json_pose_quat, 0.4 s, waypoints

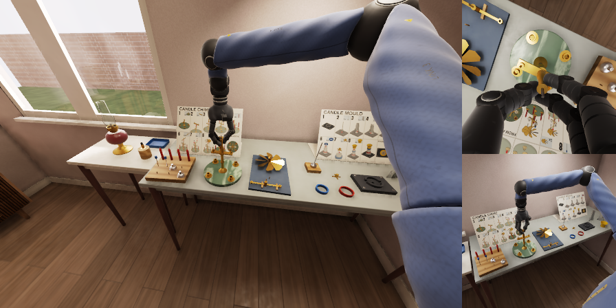R 794 -52 1006, 0 -1 -100, -7 100 -1, 0, tips 0 -9 176, 15 16 178, -15 4 175. Base. Head -7 34. Camera 146 -15 1375, 82 -10 -57, -12 -99 0
{"arm": {"position": [0.794, -0.052, 1.006], "rotation": [0.002, 0.035, -0.999, 0.003], "gripper": 0.000, "thumb": [0.000, -0.009, 0.176], "index": [0.015, 0.016, 0.178], "middle": [-0.015, 0.004, 0.175]}, "base": [0.000, 0.000, 0.000], "head": [-0.125, 0.600]}

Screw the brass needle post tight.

{"arm": {"position": [0.788, -0.055, 1.004], "rotation": [0.002, -0.317, -0.948, 0.005], "thumb": [0.000, 0.004, 0.170], "index": [0.015, 0.006, 0.174], "middle": [-0.015, 0.001, 0.174]}}
